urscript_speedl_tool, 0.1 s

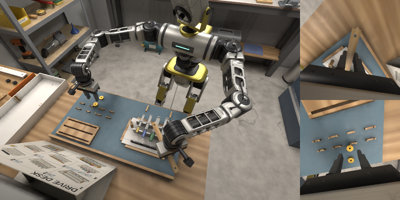R -325 679 547, 0 100 0, -95 0 31, 44. L 76 658 223, 0 100 0, -93 0 -37, 21. Base. Camera 771, 0 79 62, 100 1 0

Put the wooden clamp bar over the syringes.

speedl(in_tool([0.000, 0.000, 0.000, 0.00, 0.00, 0.00]), a=5) # right
rq_move(153) # right
speedl(in_tool([-0.122, 0.057, -0.013, 0.00, 0.03, 1.48]), a=5) # left
rq_move(255) # left
set_base([0.000, 0.000, 0.00])
